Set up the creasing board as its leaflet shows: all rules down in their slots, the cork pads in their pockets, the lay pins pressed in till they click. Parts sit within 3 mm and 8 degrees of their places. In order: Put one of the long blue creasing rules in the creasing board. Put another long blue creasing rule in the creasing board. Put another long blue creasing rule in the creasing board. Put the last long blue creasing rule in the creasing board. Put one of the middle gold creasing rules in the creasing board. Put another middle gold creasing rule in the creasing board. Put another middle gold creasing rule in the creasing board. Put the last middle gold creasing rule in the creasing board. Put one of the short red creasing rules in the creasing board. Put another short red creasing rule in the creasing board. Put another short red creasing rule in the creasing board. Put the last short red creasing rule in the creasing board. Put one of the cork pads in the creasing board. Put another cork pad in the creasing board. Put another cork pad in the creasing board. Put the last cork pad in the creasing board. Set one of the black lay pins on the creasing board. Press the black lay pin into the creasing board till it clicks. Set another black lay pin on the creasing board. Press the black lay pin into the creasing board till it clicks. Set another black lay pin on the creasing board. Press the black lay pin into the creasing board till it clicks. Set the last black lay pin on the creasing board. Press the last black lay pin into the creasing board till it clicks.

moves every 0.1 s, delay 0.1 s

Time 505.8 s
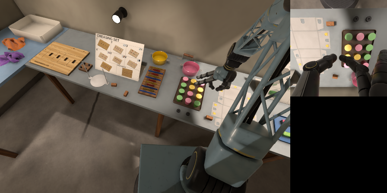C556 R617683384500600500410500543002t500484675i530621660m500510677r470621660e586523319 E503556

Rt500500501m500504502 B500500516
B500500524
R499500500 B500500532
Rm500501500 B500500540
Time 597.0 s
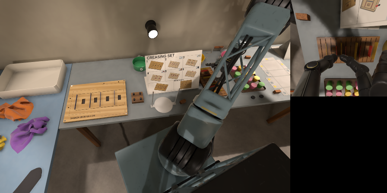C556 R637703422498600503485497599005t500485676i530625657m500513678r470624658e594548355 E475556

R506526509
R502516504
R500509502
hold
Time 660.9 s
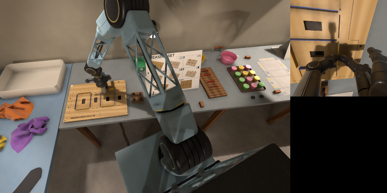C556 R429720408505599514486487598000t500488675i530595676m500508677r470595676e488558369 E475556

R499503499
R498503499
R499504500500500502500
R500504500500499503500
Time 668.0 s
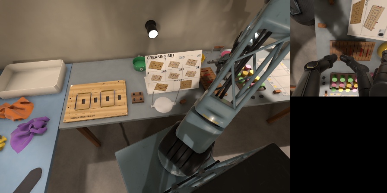C556 R631684409499600504481496598005t500484676i530625657m500513678r470624657e589529336 E475556

R514540540
R513541539
R511542535
R509541530501500500500
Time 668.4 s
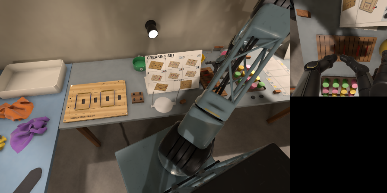C556 R637701425499600503481497598005t500484676i530625657m500513678r470624657e596546351 E475556

R506534521
R503526513
R500516506
R499509503
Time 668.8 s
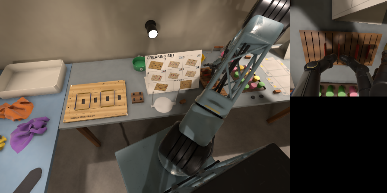C556 R640714432499600503481497598005t500484676i530625657m500513678r470624657e601559360 E475556

R499505501
hold
R500501500
hold
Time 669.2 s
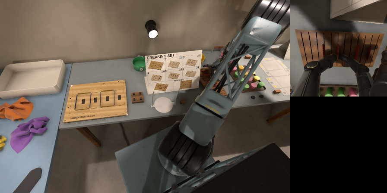C556 R640716433499600504481496598005t500484676i530625657m500513678r470624657e602561362 E475556

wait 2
R499499500
hold
R499499499
R498499499
hold
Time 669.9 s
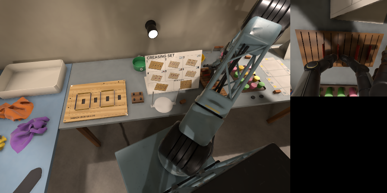C556 R640716433499600504481496598005t500484676i530625657m500513678r470624657e602561361 E475556

hold
hold
R499508500
R498515500
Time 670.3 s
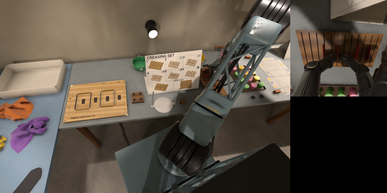C556 R639715433499600504481496598005t500484676i530625657m500513678r470624657e601561361 E475556

R498518500
R499514500
R499509499500500500500
hold
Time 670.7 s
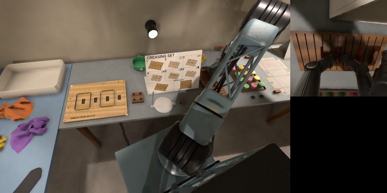C556 R639722433499600504481496598005t500484676i530625657m500513678r470624657e602565364 E475556

hold
R499500500t500502500m500498500
Rt500505500m500495500
Rt500505500
Rt500505500m500495500
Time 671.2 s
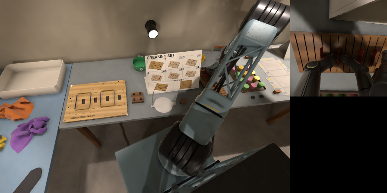C556 R638723432499600504481496598003t500486676i530625657m500512678r470624657e602565364 E475556

R500499500t500502499i500499501m500496498
R500494500t500506497i500495505m500489495r500497503
R500488500t500510494i500493506m500483491r500493506
R500481500t500511495i500493506r500491508
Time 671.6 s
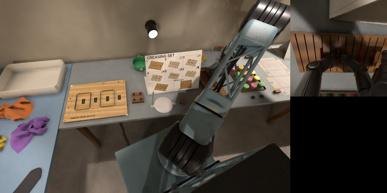C556 R638722432499600504481496598000t500488676i530624658m500509678r470624658e602565364 E475556

R500480500t500511495i500492506m500483492r500492507
R501486500i500492506r500492506
Ri500492506r500492505
Ri500492505r500494504
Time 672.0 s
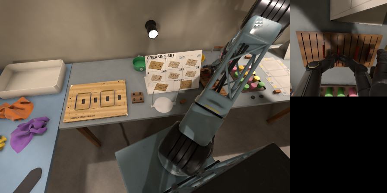C556 R639715433499600504481496598000t500489675i530615665m500509677r470614666e601560361 E475556

Ri500492505r500494504
Ri500493504r500492505
Ri500492504r500494503
hold
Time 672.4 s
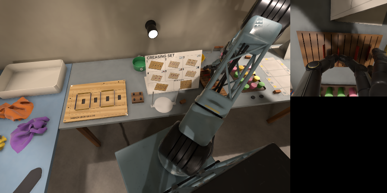C556 R639715432499600504481496598000t500489675i530605671m500509677r470606671e601560361 E475556

Ri500494503r500498501
R500500500i500494503r500495502
hold
hold
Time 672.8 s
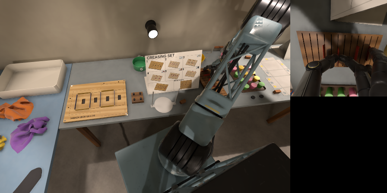C556 R639715432499600504481496598000t500489675i530598675m500509677r470601674e601560361 E475556

R500488496r500496501
R501474491
R502460485
R503453481
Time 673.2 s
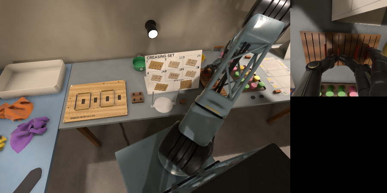C556 R639710431499600504481496598000t500489675i530595676m500509677r470595676e600557359 E475556

R503449478
R502447476500500499500
R501447475e487464466
R499448474
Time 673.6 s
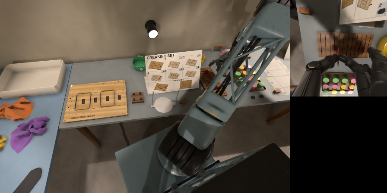C556 R640690423500600505481495598000t500489675i530595676m500509677r470594676e595542347 E475556

R490451473
R477455474499501500500
R463464478500501500500
R455472480
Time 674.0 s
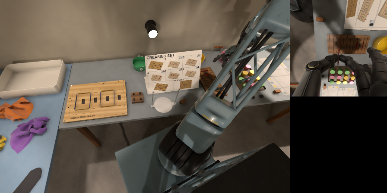C556 R636670412501600505481495598000t500489675i530595676m500509677r470594676e587527333 E475556

R449481483
R445486485499500500500
R442491488
R442493489500501500500
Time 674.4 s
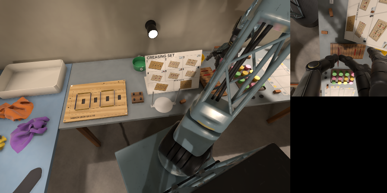C556 R616661405501600506482495598000t500489675i530595676m500509677r470594676e573516323 E475556

R443496490
R442498491500500500500
R442500492
R441500493500500500500
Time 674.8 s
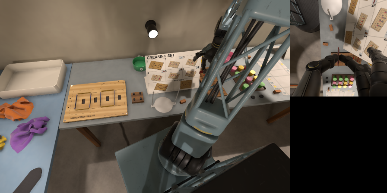C556 R592659400502600506483494598000t500489675i530595676m500509677r470594676e560511317 E475556

R441500492
R441500492500500500500
R442500492500500500500
R443500492
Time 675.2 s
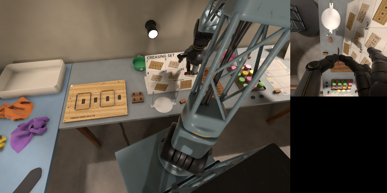C556 R568659397503600507483494598000t500489675i530595676m500509677r470594676e550508313 E475556

R442500492500500500500
R442501491
R442503492501501500500
R443504492
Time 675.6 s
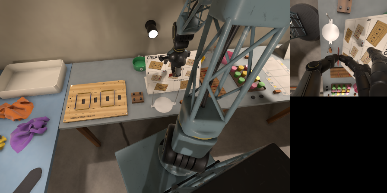C556 R544659394504600507483494598000t500489675i530595676m500509677r470594676e543506309 E475556

R442506492e489500504
R442507492e489501507
R443509491500500500500e487503510
R443510491
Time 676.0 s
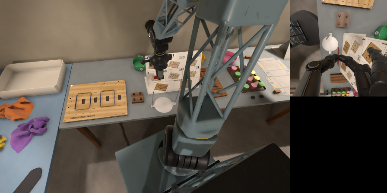C556 R521662390505600508484493598000t500489675i530595676m500509677r470594676e537506310 E475556

R443512491501500500500
R444514491
R445516491
R446517491500500500500
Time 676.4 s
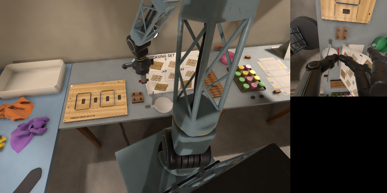C556 R498666386506599509484493598000t500489675i530595676m500509677r470594676e529508316 E475556

R446519491
R445520490501500500500
R446522490
R447523490
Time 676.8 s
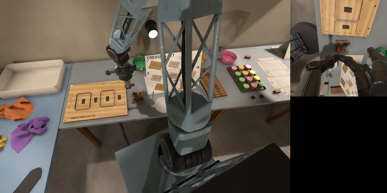C556 R475674383507599509484492598000t500489675i530595676m500509677r470594676e517513325 E475556

R448524491
R448525490501501500500e463520518
R448525490e461521516
R448525490
